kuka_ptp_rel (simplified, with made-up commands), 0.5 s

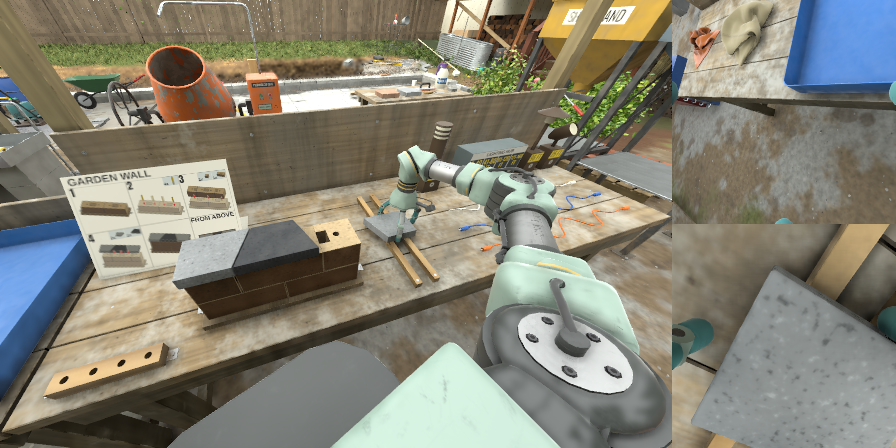R joints 76 68 -83 71 -124 99 77, 480 -564 840, 0 0 -100, 25 97 0, 124, tips 0 -59 147, 65 37 146, -67 38 146. L joints 119 -4 80 131 83 104 117, 374 569 1167, 67 47 -57, 37 -88 -29, 142, tips 0 82 146, 71 -41 147, -71 -41 147. Torso joints 330. Base. Head -33 41. Camera 96 -48 1372, 63 -41 -66, -54 -84 0

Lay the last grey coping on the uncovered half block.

R: PTP_REL {A1 0.00, A2 -0.06, A3 -0.02, A4 -0.09, A5 0.00, A6 0.00, A7 -0.04}
R: GRIP(99.4)
R: SET_thumb({thumb_x 0.0, thumb_y 7.3, thumb_z 1.1})
R: SET_index({index_x -20.7, index_y -12.0, index_z 2.9})
R: SET_middle({middle_x 20.8, middle_y -12.0, middle_z 3.9})
L: PTP_REL {A1 -0.06, A2 -0.03, A3 0.00, A4 -0.03, A5 0.03, A6 -0.02, A7 0.07}
